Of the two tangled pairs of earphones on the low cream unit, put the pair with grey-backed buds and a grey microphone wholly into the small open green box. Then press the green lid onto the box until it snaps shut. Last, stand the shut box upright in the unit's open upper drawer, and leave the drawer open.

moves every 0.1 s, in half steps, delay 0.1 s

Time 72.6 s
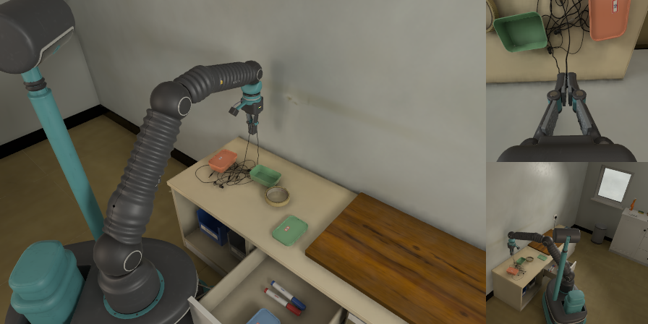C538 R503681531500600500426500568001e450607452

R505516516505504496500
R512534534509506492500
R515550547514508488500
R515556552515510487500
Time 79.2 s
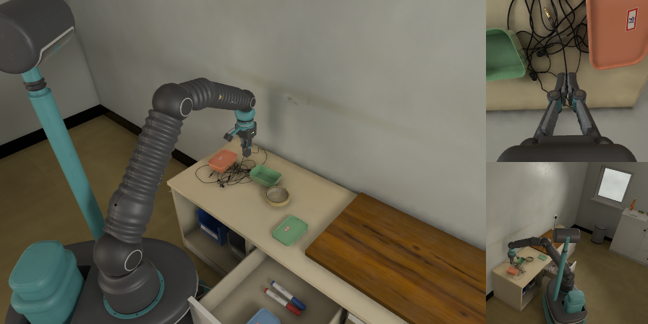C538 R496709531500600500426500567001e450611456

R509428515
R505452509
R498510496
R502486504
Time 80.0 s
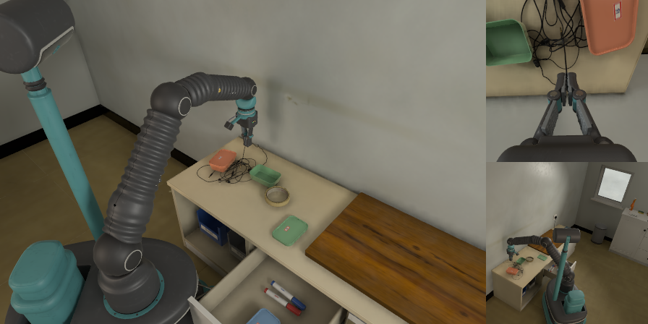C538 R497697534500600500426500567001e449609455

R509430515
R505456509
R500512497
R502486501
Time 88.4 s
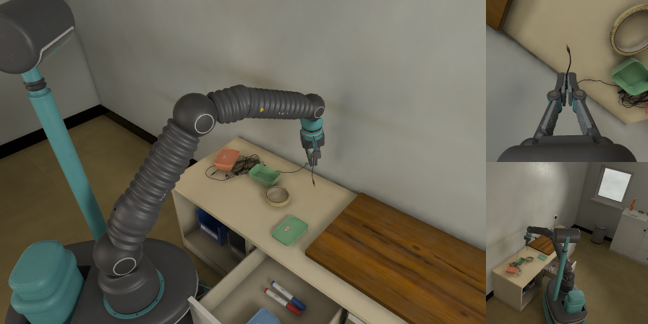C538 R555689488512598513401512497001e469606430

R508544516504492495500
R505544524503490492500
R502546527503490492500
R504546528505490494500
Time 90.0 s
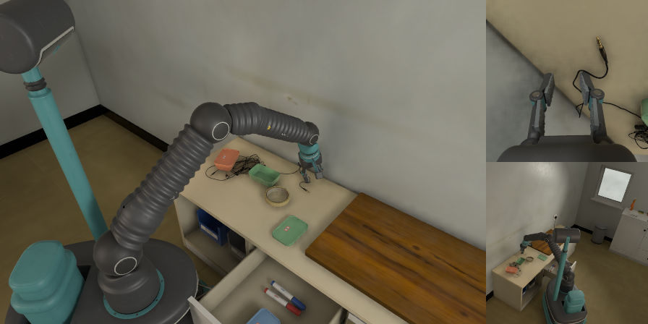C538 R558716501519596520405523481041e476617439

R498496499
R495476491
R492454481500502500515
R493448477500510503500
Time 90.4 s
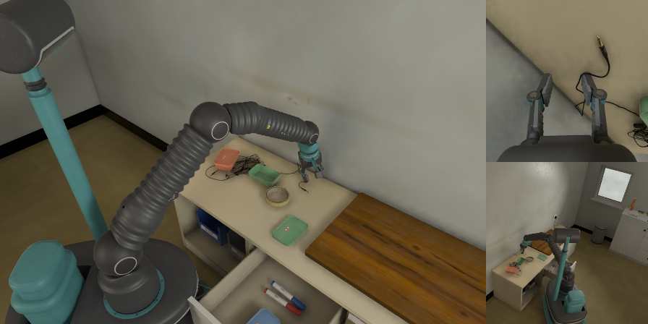C538 R557714500519596520405523481045e475616439

R494460478500518507500
R496474482498526509500
R498482483497532510500
R498488486497534513500
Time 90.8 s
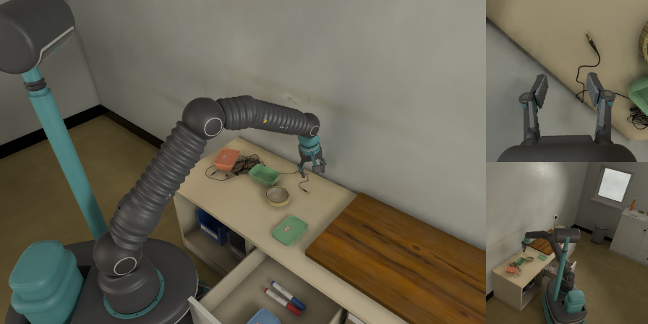C538 R556705496517597518402519492060e473611435

R500488487497534513500
R500488487499534512500
R498488486498532509500
R499490489498526509500
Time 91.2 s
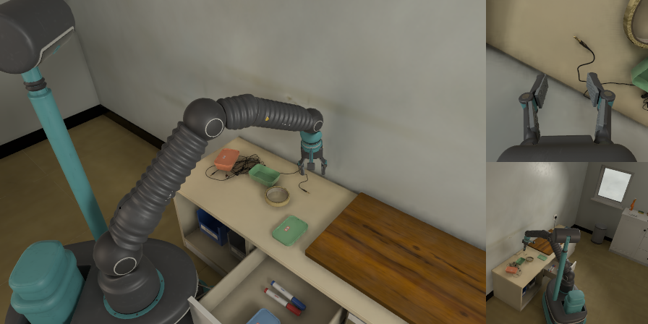C538 R556702493512598513402510517060e473612435

R500494493500518507500
R501498496499510504500
hold
hold
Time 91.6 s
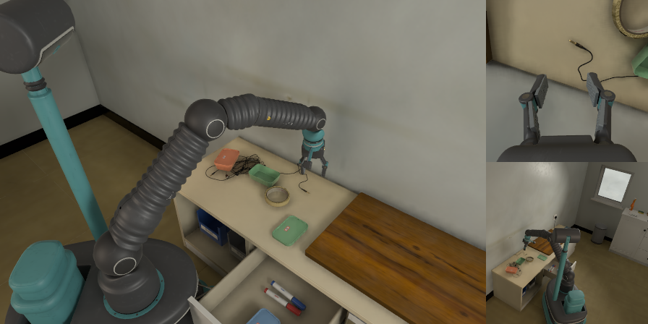C538 R556701491509599510405506531060e474612435

hold
R496504499500490500462
R494508498497480500500
R494510495497472500500
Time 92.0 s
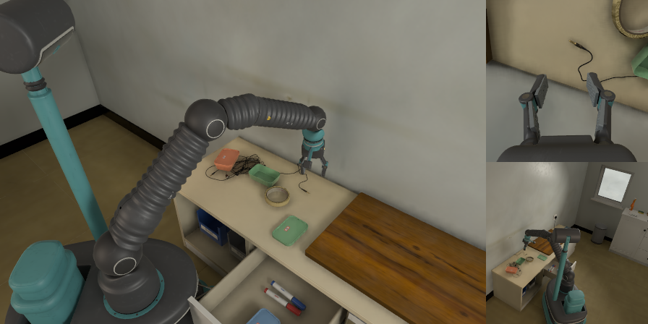C538 R556701491509599510404506528060e474612435

R494512495494468501500
R492512494494466501500
R491514495494464501500
R492514494496464502500
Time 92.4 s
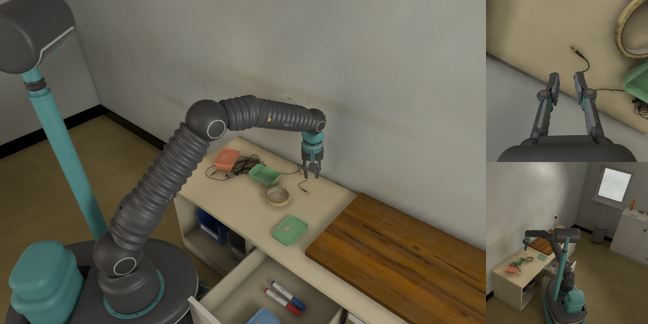C538 R554704490506599509400506506021e475613435

R492514494496464502500
R492514494494464501500
R491514495494464501500
R491514495494464501500
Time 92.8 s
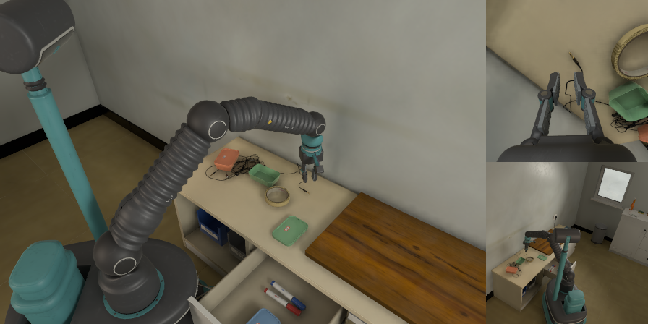C538 R552707489504600507402505480022e475613436

R492512494496464502500
R494512495496464502500
R494512495494464501500
R492512497494464501500
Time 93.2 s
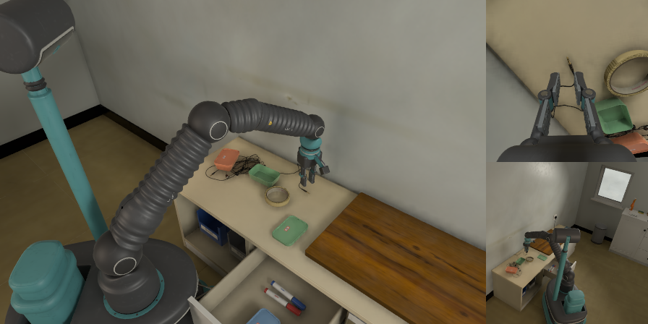C538 R551710488501600504411503454022e476614436

R494514495496468502500
R495518496497476500500
R495522496497484500500
R497530498
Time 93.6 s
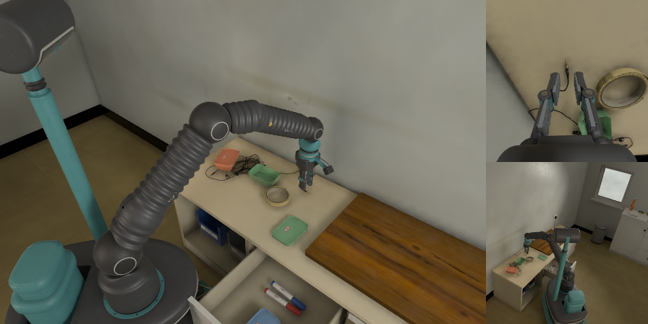C538 R549713487500600501424500435022e476615437

R498534499500498500500
R500522500
hold
R500500500
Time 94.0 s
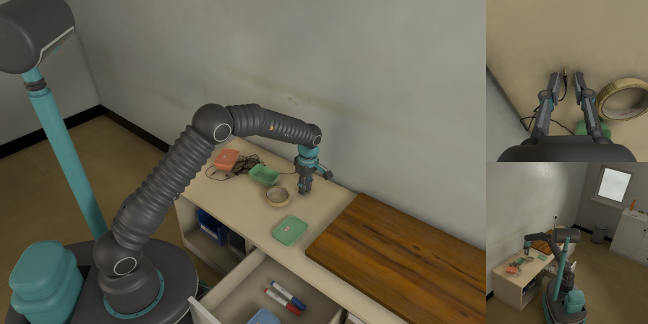C538 R549719487500600500426500433022e477617438

R500500500500500500478
hold
hold
hold
hold
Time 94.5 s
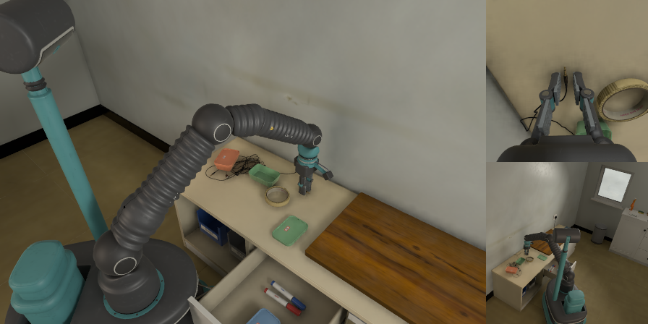C538 R549719487500600500426500433012e477617438

hold
hold
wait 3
R511478496
R525458491
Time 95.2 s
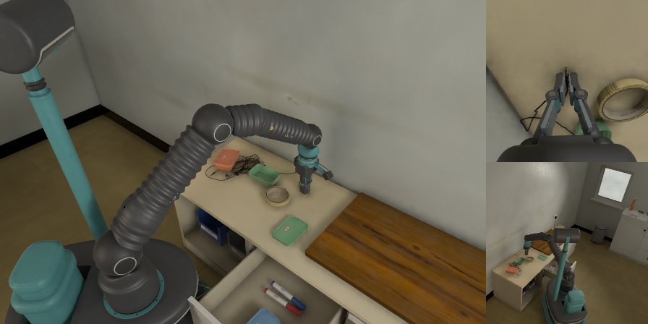C538 R549718487500600500426500433005e477617438

R543456480505498496500
R558470471508498493500
R568480464510496490500
R572488459511496489500
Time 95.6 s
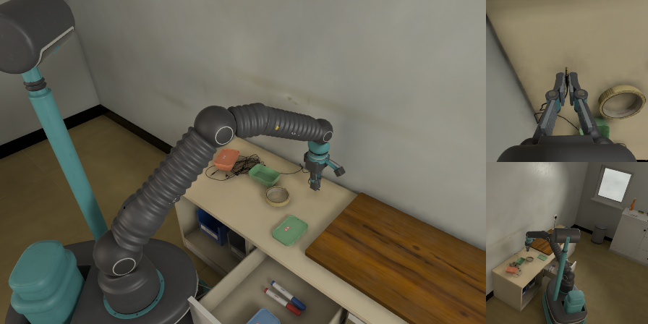C538 R559710482503600504427505432005e479617435

R573490458513496487500
R569490460513496487500
R561490466510496487500
R549492472507498490500
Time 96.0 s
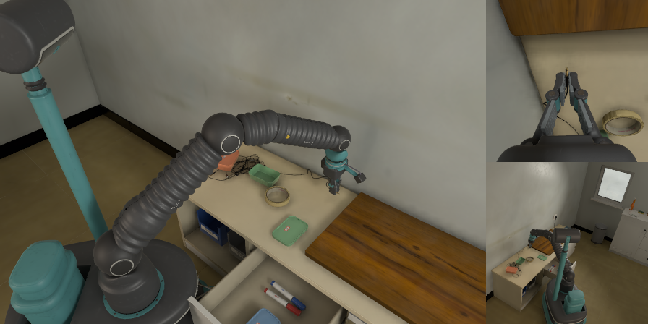C538 R574708474511599513430517430005e484619429

R529496482
hold
hold
hold
R510498493
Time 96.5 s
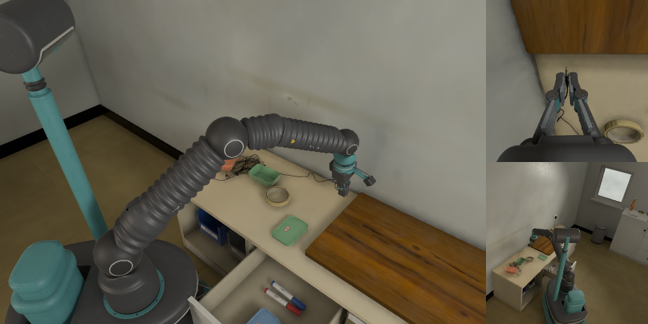C538 R579708471514598515431520430005e487620426

R522496484
R530496478
R529496479
R527496481
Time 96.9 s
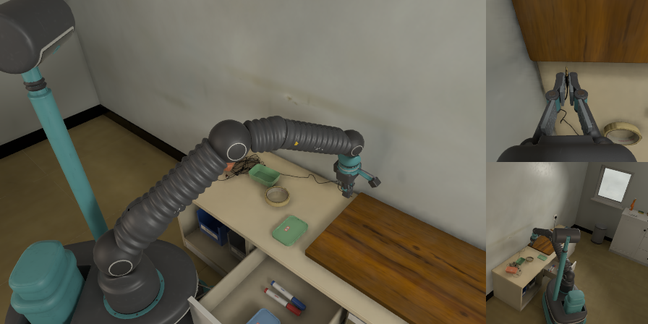C538 R583707468514598515431520430005e489622425

R525496481
R517496488501500498500
hold
hold
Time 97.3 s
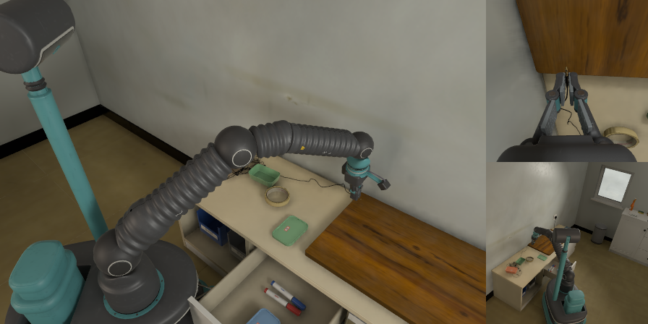C538 R588706464514598515431521431005e492625423

hold
R512498491
R523496483
R528494476
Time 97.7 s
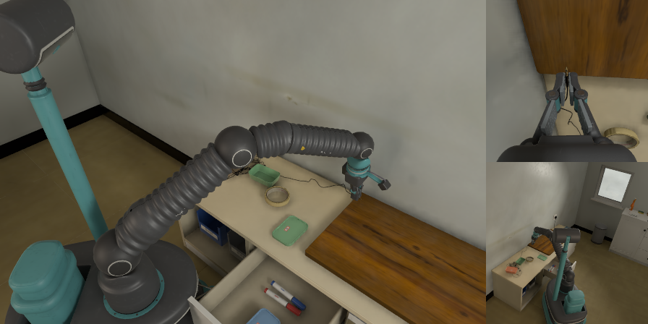C538 R589706464515598515431521431005e492625423

R526492479
R517496488
hold
hold
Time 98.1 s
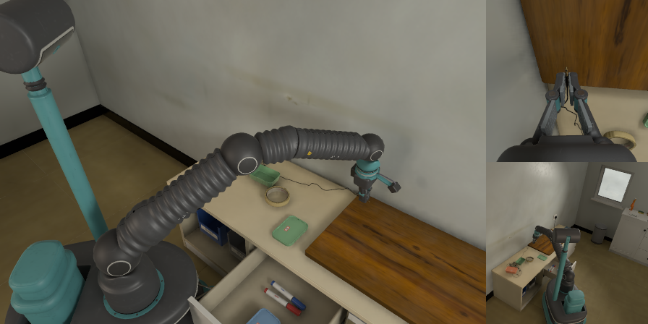C538 R594705460514598515431521431005e495629421

hold
hold
R513502490
R523506480
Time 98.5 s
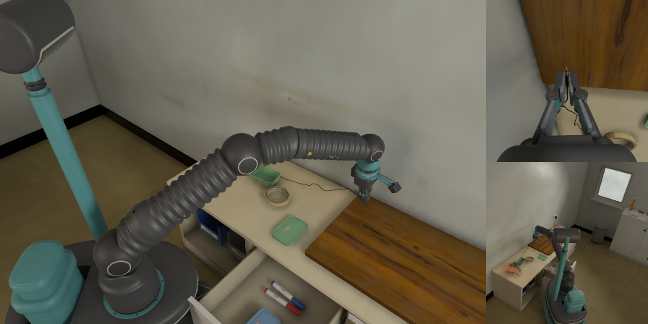C538 R594705460514598515431521431005e496629422

R521516483
R508522496
R494526508
R486526512500500500534
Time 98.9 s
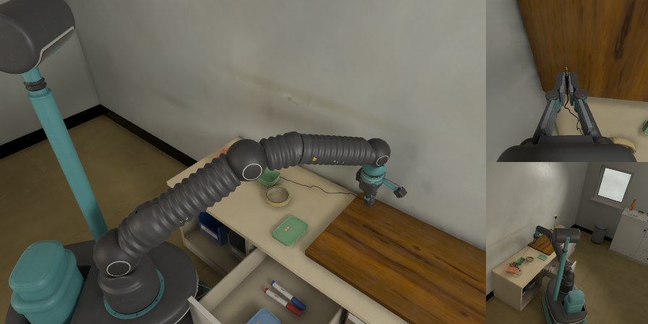C538 R597708457514598515431521431005e498633421

R488518509
hold
hold
hold
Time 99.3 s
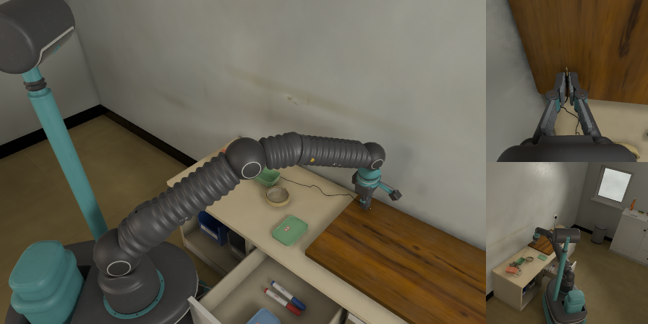C538 R595712459514598515431521431008e498633421

hold
hold
hold
hold
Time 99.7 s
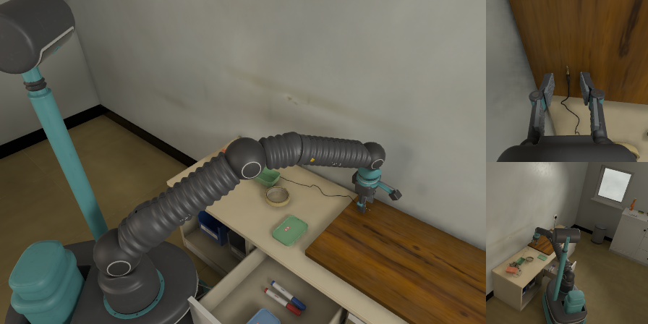C538 R595712459514598515431521431040e498633421

hold
hold
R488476509
R475452516500500500530
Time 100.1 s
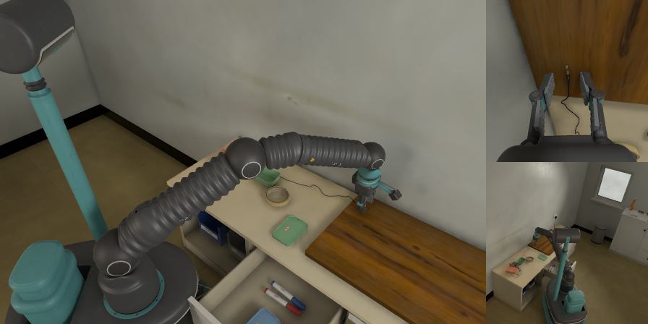C538 R595712459514598515431521431040e498633421

R459436527500504500500
R446446531498512503500
R438460535496522505500
R434478533498532506500
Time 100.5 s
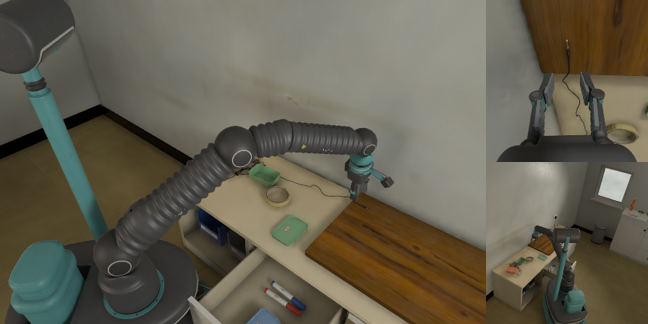C538 R588701464515598514429521433040e491623423

R433490534498536506500
R430494535498536506500
R429496536497536508500
R429494536497536508500
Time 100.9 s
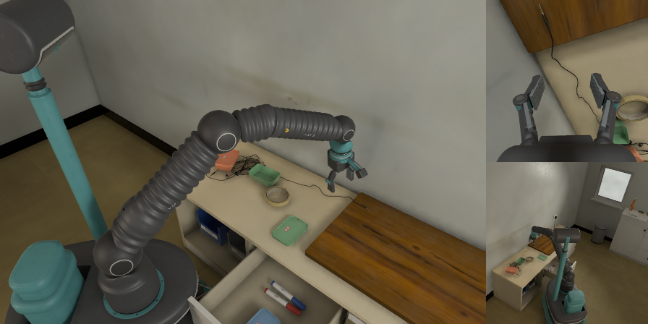C538 R574698471514599509414517452070e481614427

R431494538497536508500
R430494535498536506500
R430494535498536506500
R429494536497536508500
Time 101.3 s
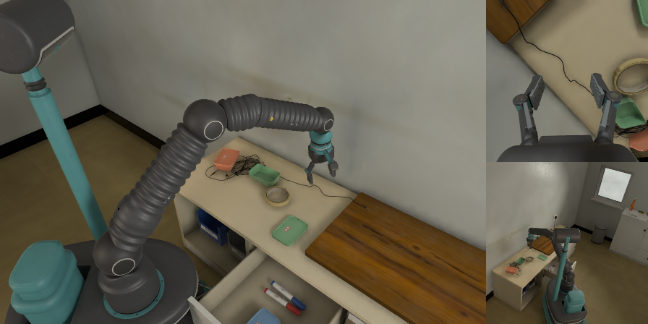C538 R559697479511599504403512477070e473609430

R429496536497536508500
R432494536498536506500
R430494535498538506500
R429496536497538508500
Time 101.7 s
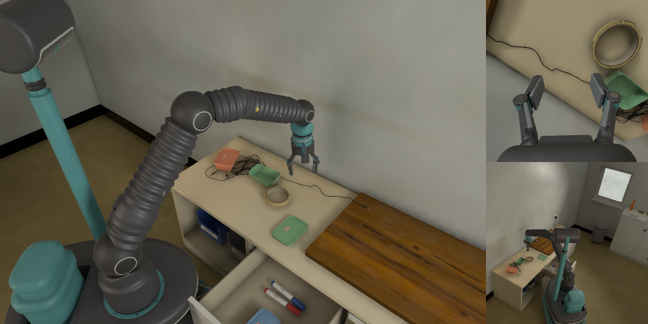C538 R544696487507600500400507503070e466605433

R431496538497536508500
R431496538497536508500
R429494536498536506500
R429494536498536506526
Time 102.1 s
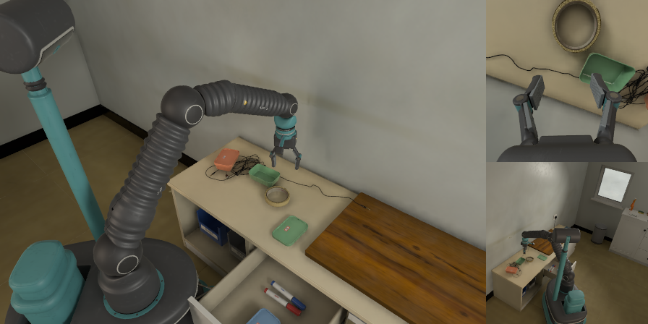C538 R529695494502600496404503529070e460603437

R431498540498534506500
R430504545498532506500
R427512555498528506500
R426520567496522505500
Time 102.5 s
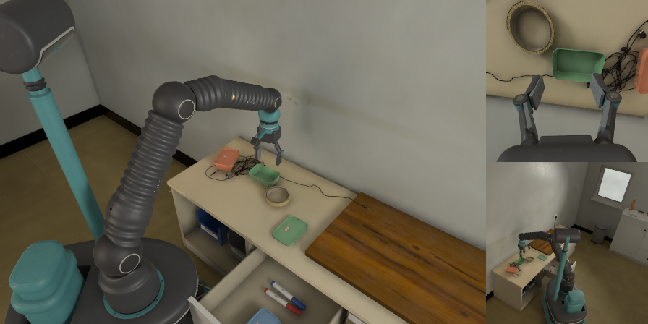C538 R514694503497600494415501552070e455602440

R427524572498518503500
R432524569499516502500
R445520556499514502500
R458514541499510502500
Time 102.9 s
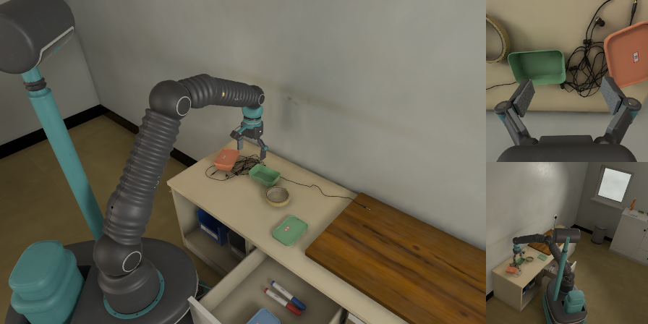C538 R499699517494600493423501564096e450605449

R479506521
R492502507
R500500500502500501500
hold
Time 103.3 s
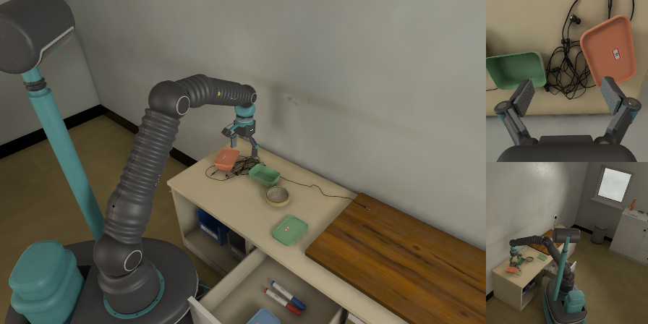C538 R493701523494599492426501568096e449607452

hold
R501498498
hold
hold
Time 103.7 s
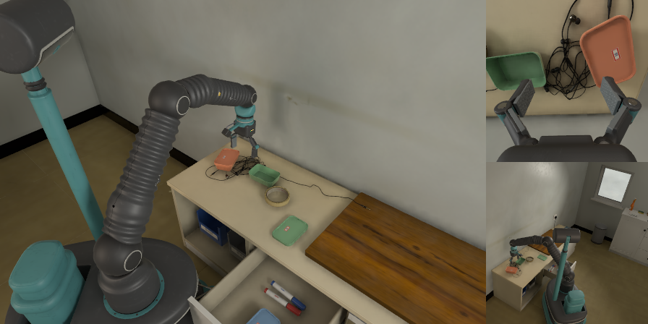C538 R493701523493599492426500568096e449607452

hold
hold
hold
R521500483503500502460
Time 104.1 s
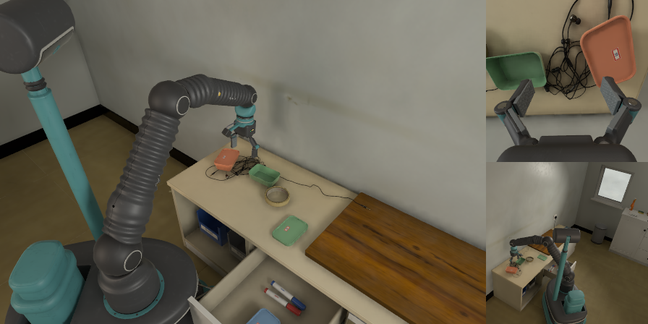C538 R493701523493599493426500568096e449607452

R542500464508498503460
R563500448512498504460
R573502438513498503500
R580502433515496504500
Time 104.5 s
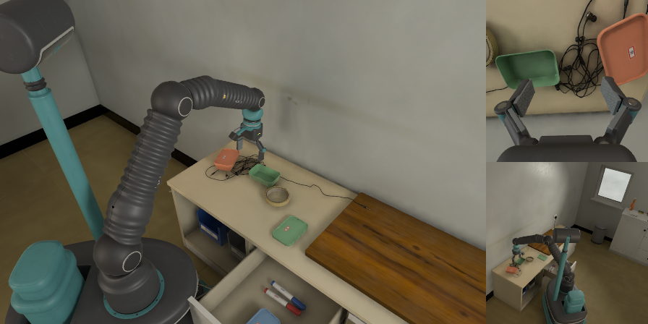C538 R501701517491600497426495567096e452605448

R580500433515496504460
R578504434514496505460
R570510438512498504472
R545528461509498502500
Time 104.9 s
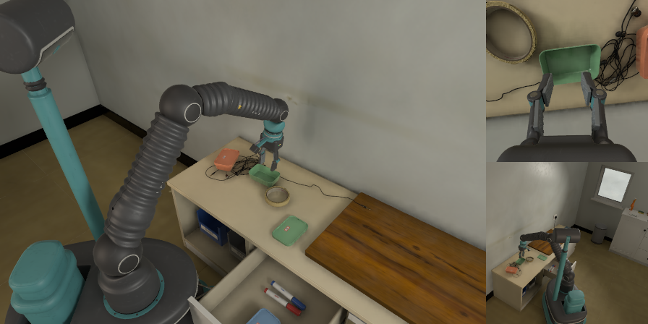C538 R518702502488599508424486564035e460604439

R517538485
R501530498
hold
hold
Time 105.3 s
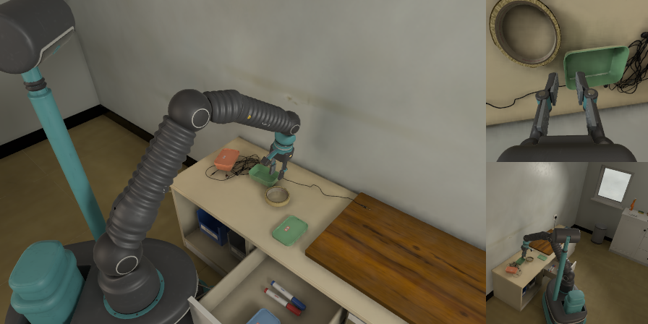C538 R524708497487598512424482562027e465606437

hold
R499514502
R499530502
R497538500
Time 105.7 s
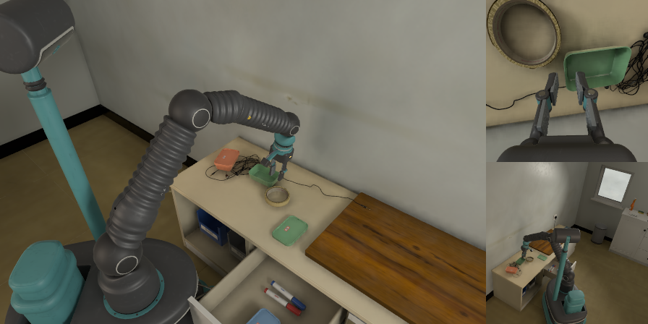C538 R524710498487598511424483562027e465606437

R497530500
R497518500
hold
R500500500
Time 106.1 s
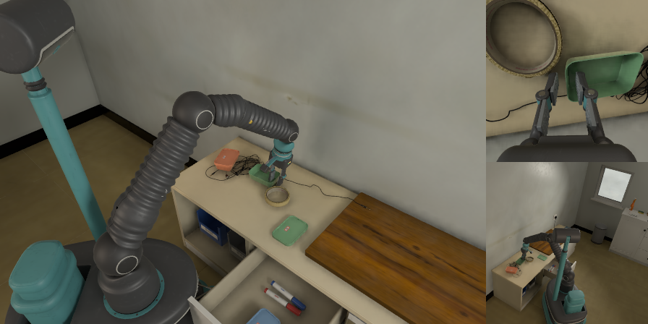C538 R523715498487598511424483562027e467608439

R500500500500498500474
hold
hold
hold
hold
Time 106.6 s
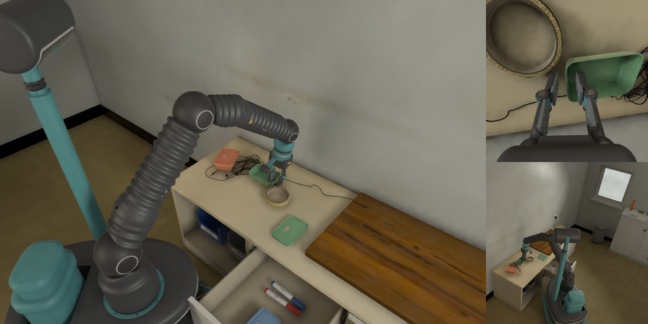C538 R523715498487598511423483562024e467609439

hold
hold
hold
R500498500
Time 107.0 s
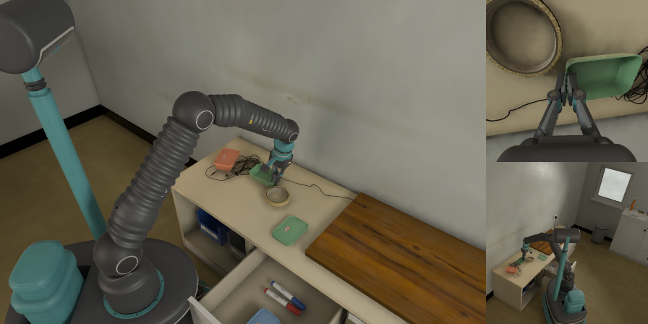C538 R523715498487598511423482562001e467608439

R500484500
R500470500
R500464500
R500468500
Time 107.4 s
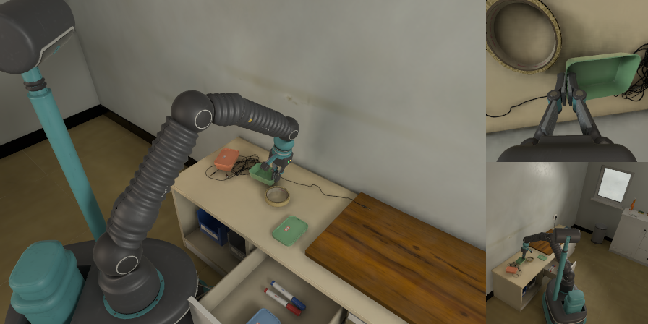C538 R523712498487598511423483562001e466607438

R500480500
hold
hold
R510484487
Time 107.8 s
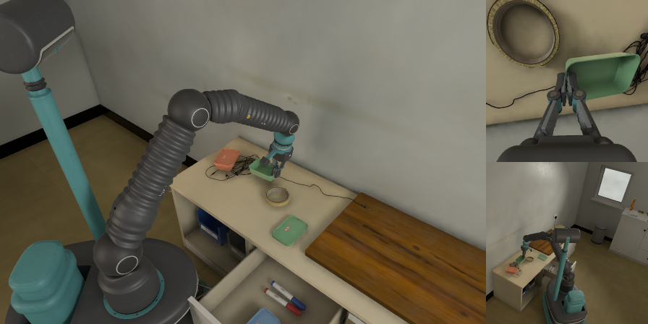C538 R523708498487598511423483562001e464606437

R523472470500502500500
R544476443500504500500
R560492425
R570500412500502500500
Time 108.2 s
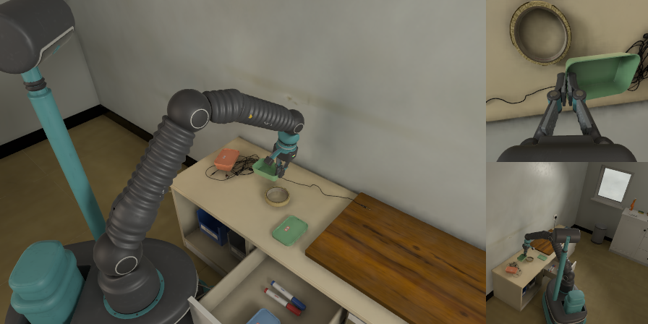C538 R528704492487599511424483563001e465605434

R570500412500504500500
R568500411
R568500411498504499500
R570502412
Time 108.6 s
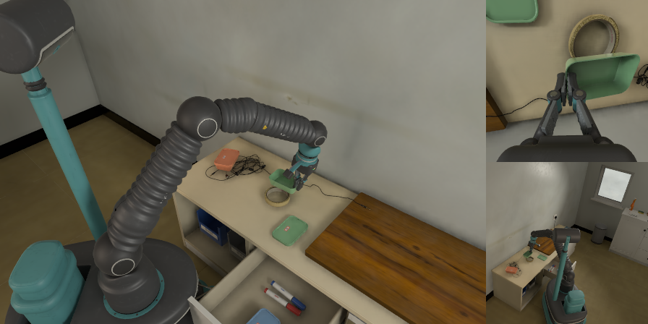C538 R542704473487598512426482564001e472606426

R569500414500504500500
R557506425
R544514443
R526528467498500499500
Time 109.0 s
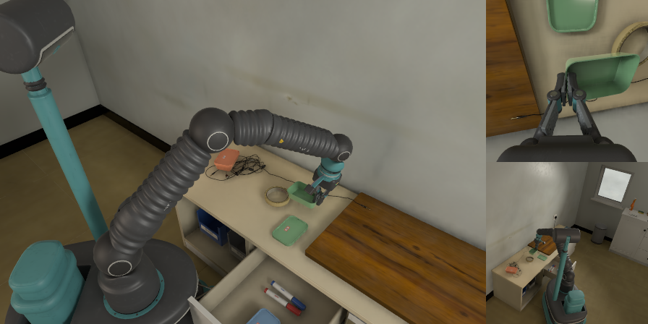C538 R556704455487598513427482566001e480610418

R512540484
R504544495
R501540498500500500514
R500524500
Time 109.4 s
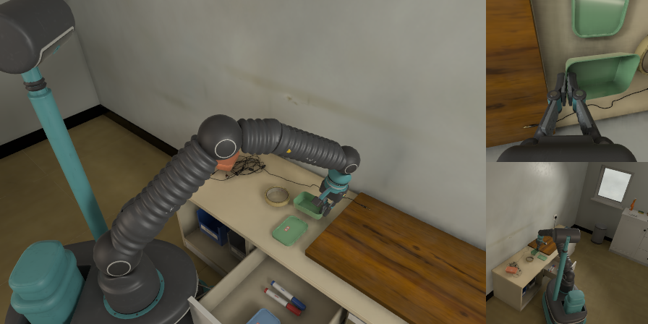C538 R560712451487598512427483566001e484614417

hold
hold
hold
R499500502
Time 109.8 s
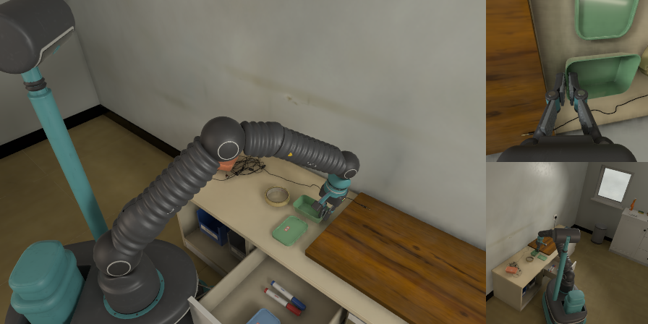C538 R560715451487598512427482566012e485615417

R500496500
R502474497
R502450497498500499540
R486438515
